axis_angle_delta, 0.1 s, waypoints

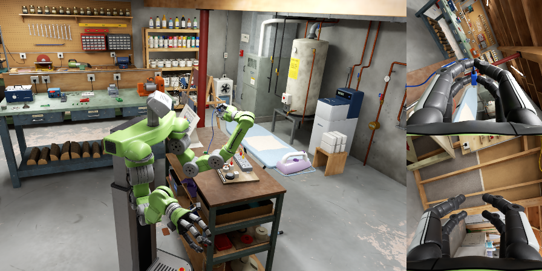R 579 -537 399, 90 -42 -11, 0 -24 97, 30, tips 18 -23 147, 18 23 147, -18 23 147, -18 -23 147. L 255 377 532, -85 52 -7, 20 44 87, 0, tips 19 3 146, 18 -6 146, -18 -10 146, -18 11 146. Base. Camera 871 -1230 1091, -37 84 -39, 91 42 4

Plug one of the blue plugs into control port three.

right position: 0.0 0.0 -0.7
left position: 0.0 0.1 -0.7; rotation: -0.35 0.92 0.18 0.2; thumb: 0.0 -3.0 -2.1; index: 0.0 4.2 -3.2; middle: 0.0 4.1 -3.0; ring: 0.0 -4.1 -2.9
base: 0.0 0.0 0.0
